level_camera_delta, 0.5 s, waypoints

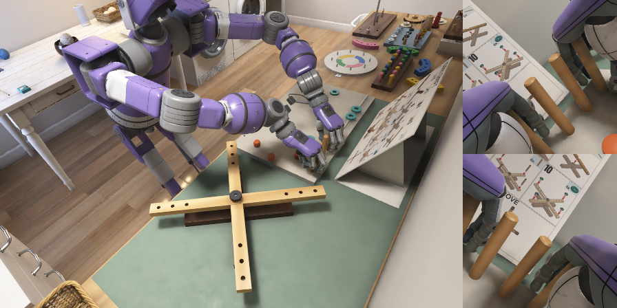R 186 697 632, 17 98 -13, 77 -21 -60, 28, tips 15 25 125, 24 68 125, 6 68 125, -10 40 66. L 261 698 725, 9 98 -19, -45 21 87, 28, tips 15 -26 124, 24 -68 125, 6 -69 125, -10 -40 66. Base. Camera 736, -7 70 71, 99 10 0

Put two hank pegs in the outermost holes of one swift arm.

R500500500500500500484t500509500i500492500m500492500r500500499 L500501500500500500488t500496500i500508500m500508500r500500500 B500500500
